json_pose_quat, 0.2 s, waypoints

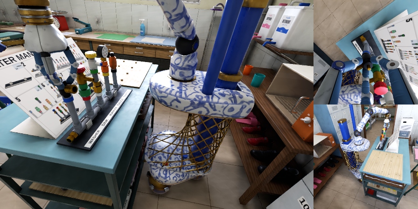R 420 421 1031, -1 -1 -100, 46 -89 0, 23, tips 0 -17 147, 18 10 148, -17 10 147. Base. Camera 98 754 1235, 9 -81 -58, -99 -16 6
{"arm": {"position": [0.420, 0.421, 1.031], "rotation": [0.002, 0.971, 0.238, -0.004], "gripper": 0.023, "thumb": [0.000, -0.017, 0.147], "index": [0.018, 0.010, 0.148], "middle": [-0.017, 0.010, 0.147]}, "base": [0.000, 0.000, 0.000]}

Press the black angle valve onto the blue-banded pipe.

{"arm": {"position": [0.419, 0.421, 1.031], "gripper": 0.006, "thumb": [0.000, -0.011, 0.147], "index": [0.019, 0.011, 0.146], "middle": [-0.017, 0.009, 0.146]}}
